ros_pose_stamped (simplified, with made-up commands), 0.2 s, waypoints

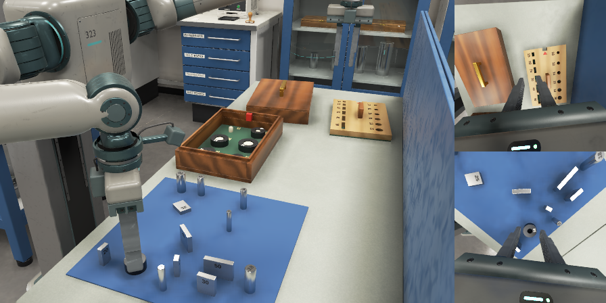R 466 -455 36, 1 0 -100, 58 -81 0, 49. L 706 400 166, 0 0 -100, 100 8 0, 32. Base. Camera 788 -891 484, -30 84 -45, 94 34 0
right_pose: {position: {x: 0.4662, y: -0.4552, z: 0.0365}, orientation: {x: -0.952, y: -0.306, z: -0.003, w: 0.000}}
right_gripper: {position: 0.0493}
left_pose: {position: {x: 0.7059, y: 0.4005, z: 0.1662}, orientation: {x: -0.677, y: -0.736, z: -0.001, w: 0.000}}
left_gripper: {position: 0.0317}
base: {forward: 0.0000, left: 0.0000, turn_left: 0.000}

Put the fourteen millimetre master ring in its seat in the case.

right_pose: {position: {x: 0.4658, y: -0.4549, z: 0.0264}, orientation: {x: -0.952, y: -0.306, z: -0.003, w: 0.000}}
left_pose: {position: {x: 0.7058, y: 0.4002, z: 0.1664}, orientation: {x: -0.677, y: -0.736, z: -0.001, w: 0.000}}
